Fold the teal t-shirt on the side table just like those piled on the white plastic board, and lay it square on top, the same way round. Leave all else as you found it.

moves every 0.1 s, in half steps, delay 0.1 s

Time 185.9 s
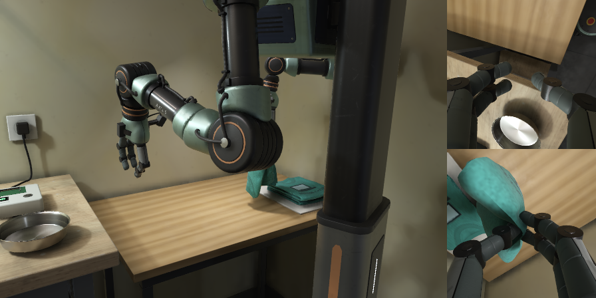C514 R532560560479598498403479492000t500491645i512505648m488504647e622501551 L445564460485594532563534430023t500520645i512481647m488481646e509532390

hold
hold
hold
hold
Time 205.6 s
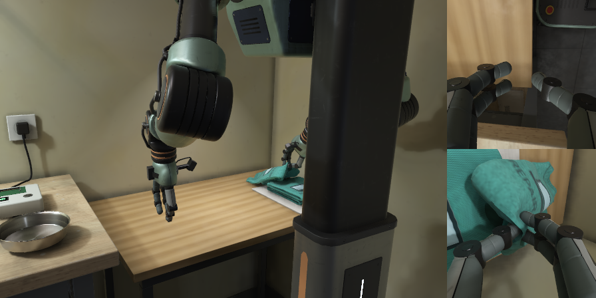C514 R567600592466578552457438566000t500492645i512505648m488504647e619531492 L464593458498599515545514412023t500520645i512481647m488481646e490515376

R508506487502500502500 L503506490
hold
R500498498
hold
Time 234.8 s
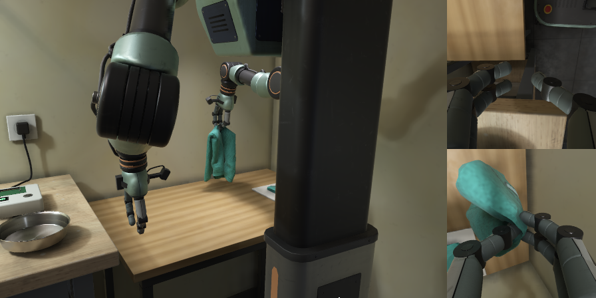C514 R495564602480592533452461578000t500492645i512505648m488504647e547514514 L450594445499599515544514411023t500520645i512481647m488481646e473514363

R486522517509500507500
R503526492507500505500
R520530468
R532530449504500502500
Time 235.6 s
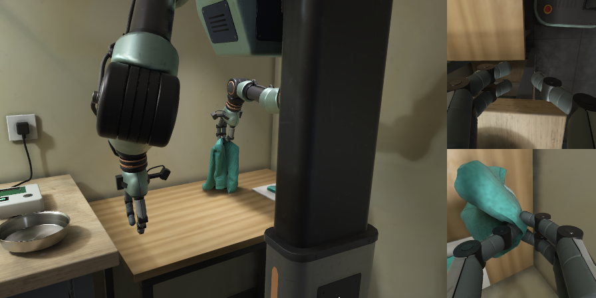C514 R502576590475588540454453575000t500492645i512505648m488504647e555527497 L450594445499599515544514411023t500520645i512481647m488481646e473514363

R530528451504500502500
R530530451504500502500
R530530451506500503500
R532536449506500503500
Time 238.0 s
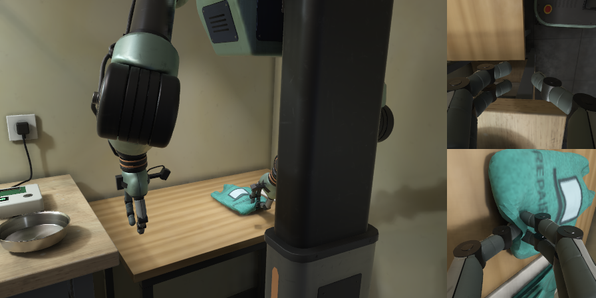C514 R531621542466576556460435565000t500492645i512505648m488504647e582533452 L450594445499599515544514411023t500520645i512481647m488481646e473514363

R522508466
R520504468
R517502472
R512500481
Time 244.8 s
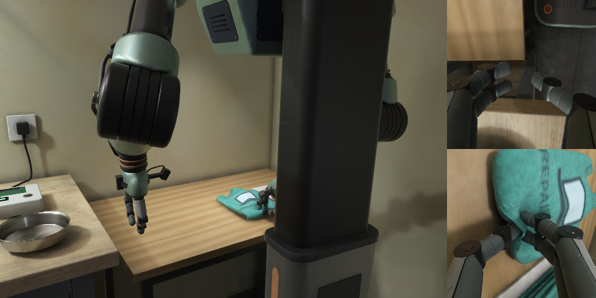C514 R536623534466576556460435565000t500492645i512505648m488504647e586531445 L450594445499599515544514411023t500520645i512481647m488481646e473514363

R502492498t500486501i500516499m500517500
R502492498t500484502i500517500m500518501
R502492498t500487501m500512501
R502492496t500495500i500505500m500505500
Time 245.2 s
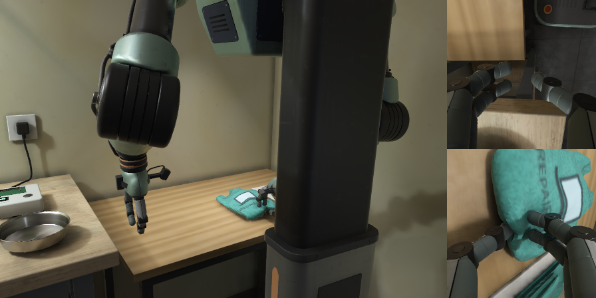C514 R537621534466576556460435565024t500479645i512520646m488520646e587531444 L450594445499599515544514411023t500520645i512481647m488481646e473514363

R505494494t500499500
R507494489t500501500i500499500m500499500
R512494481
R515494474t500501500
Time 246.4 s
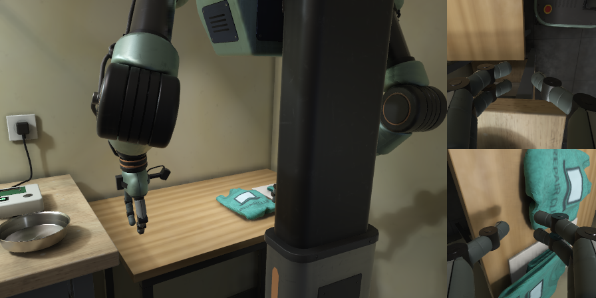C514 R550612519467577554460436566028t500477645i512522646m488522646e600521429 L450594444499599515544514411023t500520645i512481647m488481646e473514363

R547476493496500498500
R553474496494500497500
R559474499494500497500
R562478503494500495500
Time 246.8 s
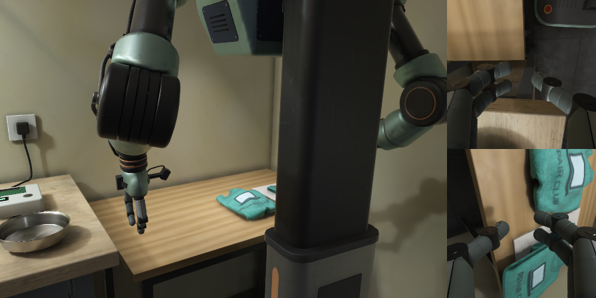C514 R560607518468580552458439568028t500477645i512522646m488522646e612516429 L450594445499599515544514411023t500520645i512481647m488481646e473514363

R562484507494500495500
R559488511494500495500
R553490512494500497500
R545492513496502498500
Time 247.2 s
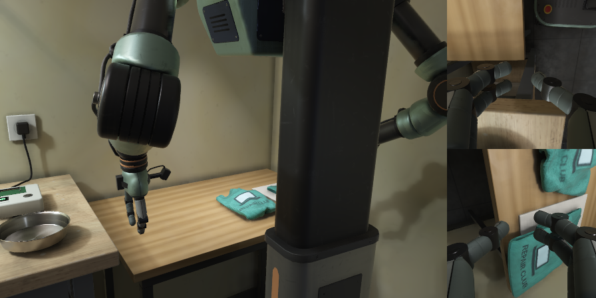C514 R573604519470582548456443570028t500477645i512522646m488522646e627511436 L450594444499599515544514411023t500520645i512481647m488481646e473514363

R537494510496502498500
R524498505
hold
R500500500
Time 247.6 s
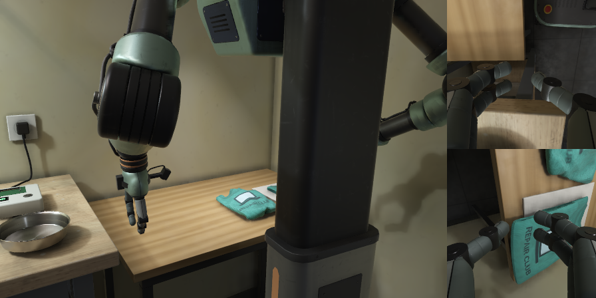C514 R579603521471584546456445572028t500477645i512522646m488522646e632508440 L450594445499599515544514411023t500520645i512481647m488481646e473514363

hold
hold
hold
R511500505t500508500i500492500m500495500
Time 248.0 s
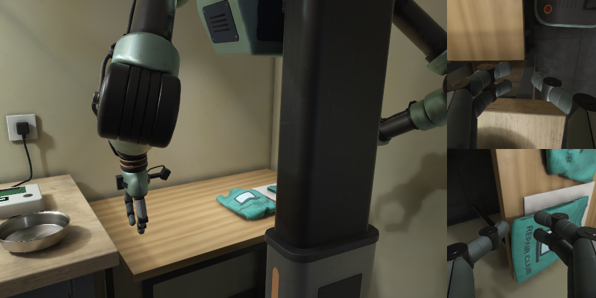C514 R579603521472584547456445572028t500477645i512522646m488522646e632508440 L450594444499599515544514411023t500520645i512481647m488481646e473514363

R523502507t500510500i500490500
R533504508t500505500i500495500m500495500
R537506510t500504500i500495500m500495500
R543508511502500500500m500495500
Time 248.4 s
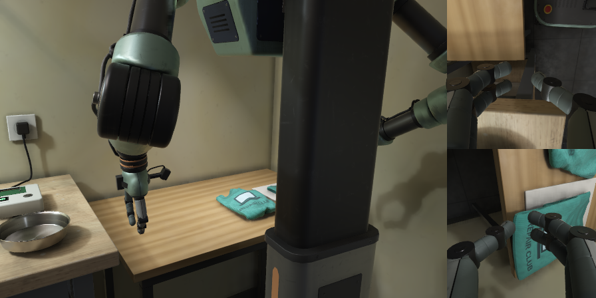C514 R583603522472584547457445572014t500485645i512515647m488517647e636507443 L450594445499599515544514411023t500520645i512481647m488481646e473514363

R547510511i500498500m500499500
R549514510502500500500t500507497i500494498m500495498
R551516510t500502499i500498499m500498499
R551522508502500500500t500505498i500496498m500495498
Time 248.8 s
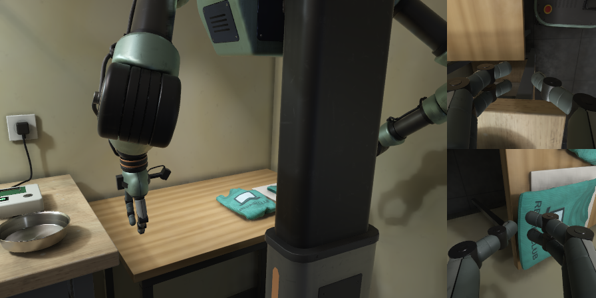C514 R594606524471583547457444571005t500489644i512511646m488512646e642502450 L450594445499599515544514411023t500520645i512481647m488481646e473514363

R547526507t500497502i500502501m500500501
R543530509502500502500
R537532510
R527534513502500500500
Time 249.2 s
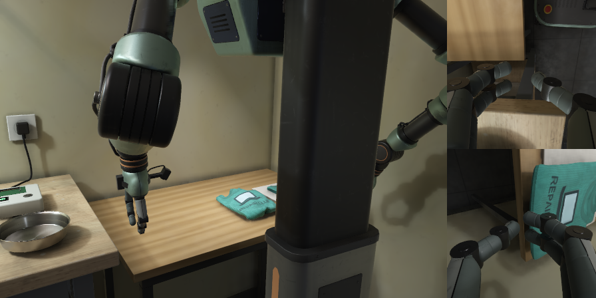C514 R604612526470582548457443570007t500488645i512511646m488512646e643503453 L450594445499599515544514411023t500520645i512481647m488481646e473514363

R514534516
R506534515
R502528514
R497516512
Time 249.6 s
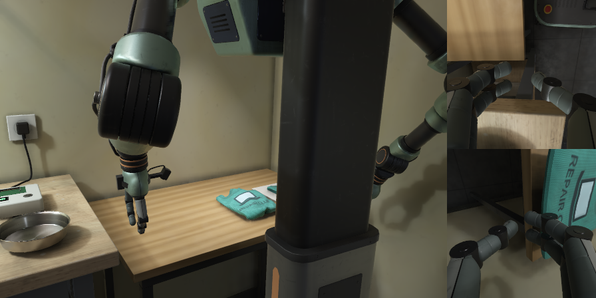C514 R607619529470582549457443570008t500487646i512512646m488512646e638509454 L450594445499599515544514411023t500520645i512481647m488481646e473514363

R495506511
R495500509
R493498511
R492498513
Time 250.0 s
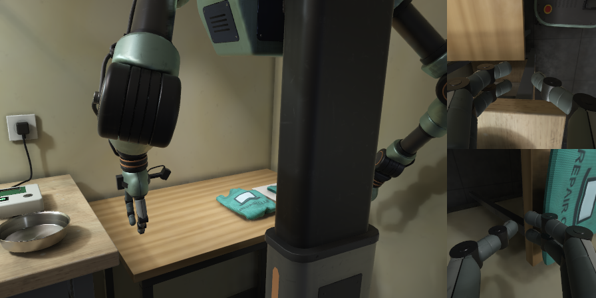C514 R606620532470582549457443570008t500487646i512512646m488512646e637510455 L450594445499599515544514411023t500520645i512481647m488481646e473514363

R490500515
R490500515
R488498517
R490498517500498500500
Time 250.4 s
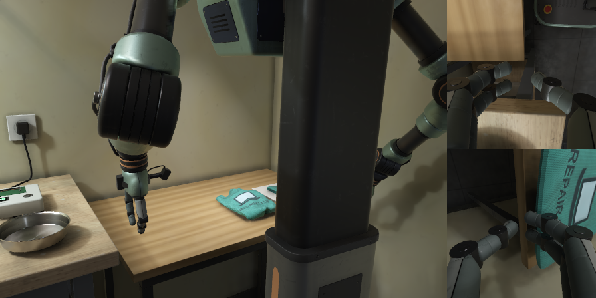C514 R604620534470582549457443570008t500487646i512512646m488512646e636512456 L450594445499599515544514411023t500520645i512481647m488481646e473514363

R488498517
R488500517
R488500519
R490500519
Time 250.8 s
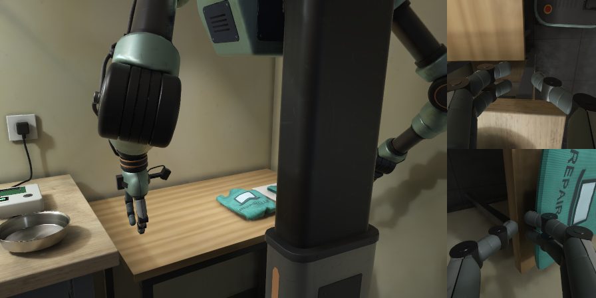C514 R602620538470582549456443569007t500487646i512512646m488512646e635513458 L450594445499599515544514411023t500520645i512481647m488481646e473514363

R488498519
R488498519
R490500517
R490500517
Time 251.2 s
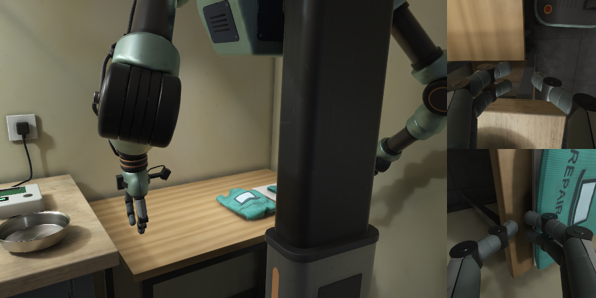C514 R600620542470582549456443569007t500487646i512512646m488512646e633516461 L450594445499599515544514411023t500520645i512481647m488481646e473514363

R490498517
R490498515500498500500
R490498515
R490500513
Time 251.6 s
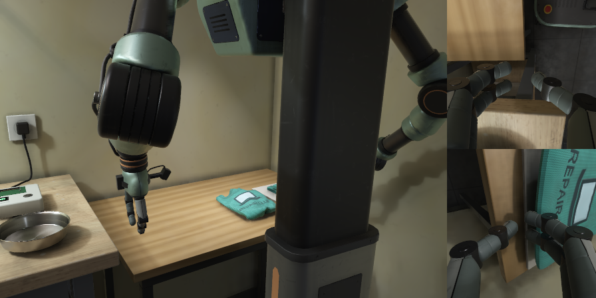C514 R598620545469582548456443569007t500487646i512512646m488512646e631517462 L450594445499599515544514411023t500520645i512481647m488481646e473514363

R490500513
R493498511
R495498509
hold
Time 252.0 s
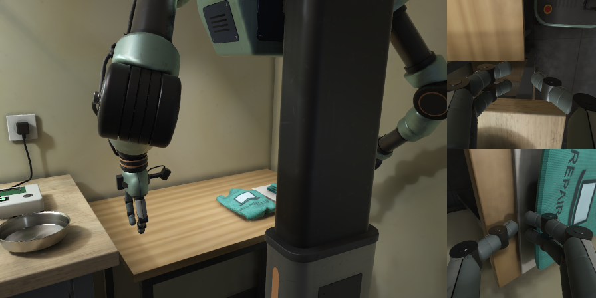C514 R596620548469582548456443569007t500487646i512512646m488512646e630518464 L450594445499599515544514411023t500520645i512481647m488481646e473514363

R498500502
hold
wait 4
R498498500
Ri500501500
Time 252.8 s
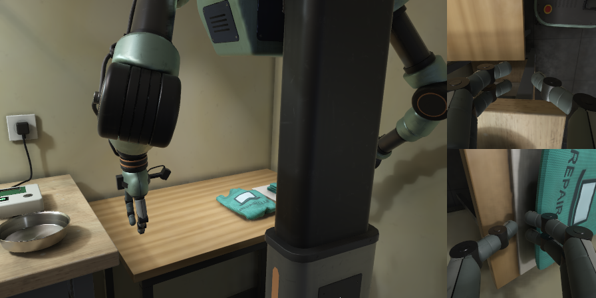C514 R596620548469582548456443569007t500487646i512511646m488512646e630518464 L450594445499599515544514411023t500520645i512481647m488481646e473514363

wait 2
R498500502
R495500506
R493498507
R493498509
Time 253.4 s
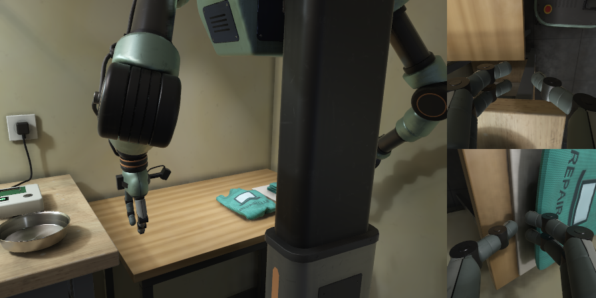C514 R595620549469582548456443569008t500487646i512512646m488512646e629519464 L450594445499599515544514411023t500520645i512481647m488481646e473514363

R493498511
R495500511
R495500509
R495498507
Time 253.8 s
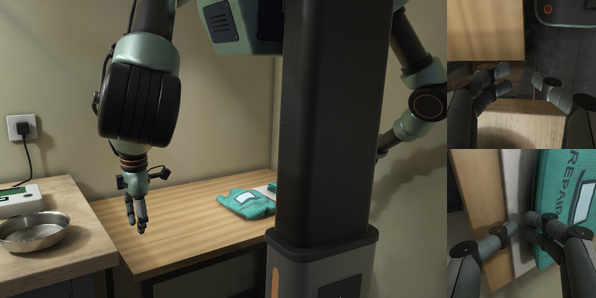C514 R594620551469582548456443569008t500487646i512512646m488512646e628520465 L450594445499599515544514411023t500520645i512481647m488481646e473514363

hold
hold
R503496492
R508488485
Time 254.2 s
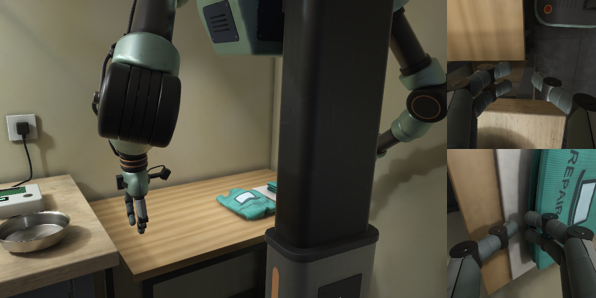C514 R593620552469582548456443569008t500487646i512512646m488512646e628520466 L450594445499599515544514411023t500520645i512481647m488481646e473514363

R508466481
R506450481498500498500
R504460486
R501484494498500500500
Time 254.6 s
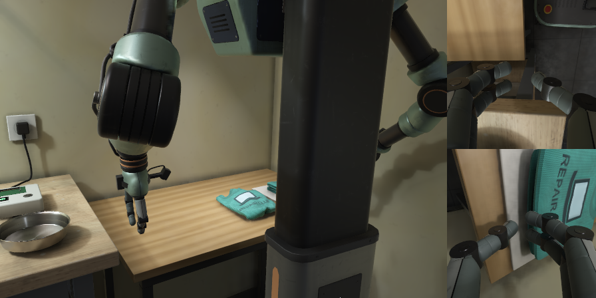C514 R595613548470583548455444569008t500487646i512512646m488512646e635514463 L450594445499599515544514411023t500520645i512481647m488481646e473514363

hold
hold
hold
hold
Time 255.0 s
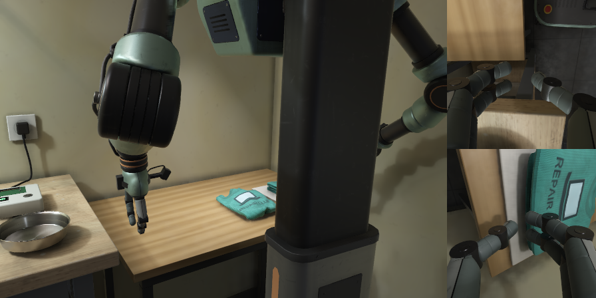C514 R595612548470583547455444570008t500487646i512512646m488512646e635513463 L450594445499599515544514411023t500520645i512481647m488481646e473514363

R490490501498500498500t500492500i500508500m500509500
R480482502494500497500t500483500i500517500m500517500
R470476503492500497500t500476500i500524500m500524500
R465474504490500497500t500474499i500527500m500527500
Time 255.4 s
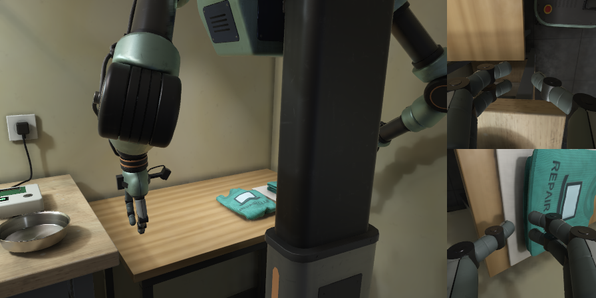C514 R592610548471584545455446571029t500476646i512522646m488522647e635513464 L450594445499599515544514411023t500520645i512481647m488481646e473514363

R461470504491500495500t500473499i500528500m500528500
R459468503491500495500t500477500i500523500m500524500
R455468505489500495500t500485500
R453468505489500495500
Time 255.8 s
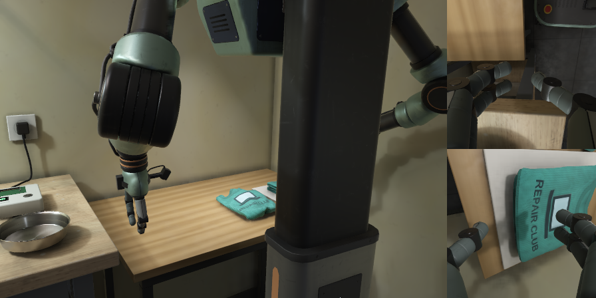C514 R585604549474588539453453575091t500445646i512553647m488554647e633515465 L450594445499599515544514411023t500520645i512481647m488481646e473514363

R449470504487500494500
R447470506486500496500
R445472506486500496500i500501500
R443474506487500494500
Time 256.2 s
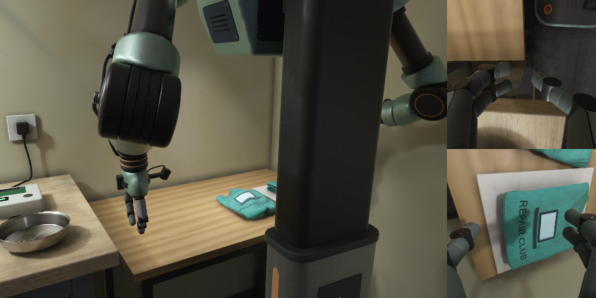C514 R574598550477592531452462579099t500441646i512557647m488558647e626521467 L450594445499599515544514411023t500520645i512481647m488481646e473514363

R439478505487498494500
R437480507486498496500
R435484507486500496500
R435488507485500494500
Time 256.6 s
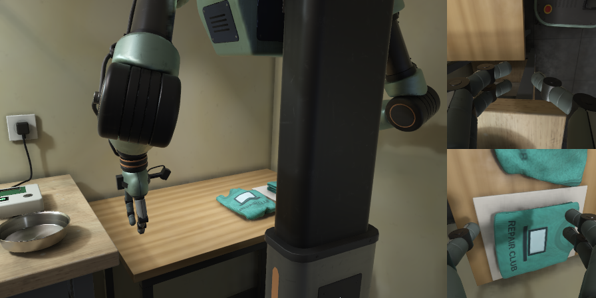C514 R563595550480595523450470581100t500441646i512558647m488558647e616528469 L450594445499599515544514411023t500520645i512481647m488481646e473514363

R435490507485500494500
R433490506486498496500
R435494507488498497500
R437496507487500494500
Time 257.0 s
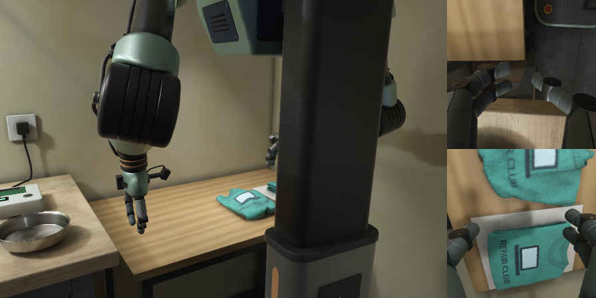C514 R548592552483598512449481584100t500441646i512558647m488558647e593534475 L450594445499599515544514411023t500520645i512481647m488481646e473514363

R439498507487500494500
R441498505488500497500
R445500506490500497500
R447500504490500497500
